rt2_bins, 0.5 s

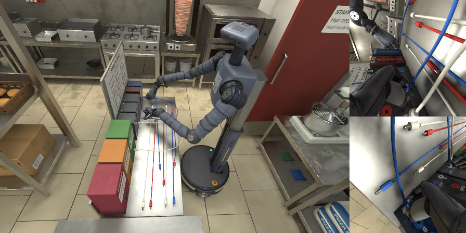R 648 -298 42, 72 -30 -62, -8 86 -50, 1, tips 15 36 124, 16 60 125, 7 45 62, -10 43 56, -22 42 51. L 614 -9 53, 68 9 -73, -13 99 0, 3, tips 15 -33 124, 16 -57 125, 6 -45 62, -10 -43 55, -22 -42 50. Base. Camera 366 924 1002, 1 -72 -70, -100 -7 6

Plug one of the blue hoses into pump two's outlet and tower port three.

0 128 128 128 128 128 128 255 128 128 128 128 128 128 128 128 128 128 128 128 128 128 128 128 128 128 128 128 128 255 127 138 134 126 118 134 128 128 128 128 128 128 128 128 128 128 128 128
